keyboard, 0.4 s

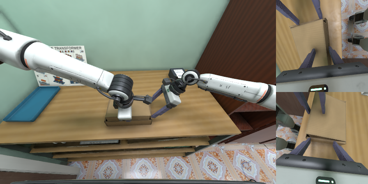R 87 459 303, -52 86 -2, -4 0 100, 100. L -51 435 250, -1 97 24, 4 24 -97, 59. Base. Head 0 47. Camera 530, 0 73 68, 100 0 0

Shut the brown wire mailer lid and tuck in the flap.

L> d1 f19 s16 k11 l1 x1
